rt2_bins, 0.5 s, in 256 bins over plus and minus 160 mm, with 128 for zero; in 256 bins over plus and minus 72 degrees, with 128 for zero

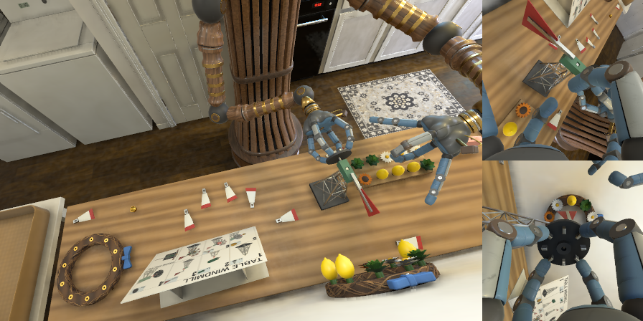R 661 82 1038, 100 8 -2, 7 -70 71, 69, tips 0 -42 178, 48 1 179, 0 47 179, -45 1 179. L 760 202 1112, 4 -76 -64, 5 -64 77, 30, tips 0 24 163, 146 0 158, 0 -25 163, -146 0 157. Base. Camera 989 -268 1754, -47 2 -88, 20 98 -9

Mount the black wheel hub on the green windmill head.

0 134 128 128 128 128 128 183 128 128 128 128 128 128 128 128 128 128 128 128 128 128 128 128 128 128 216 128 128 128 128 128 128 128 128 128 128 128 128 128 128 128
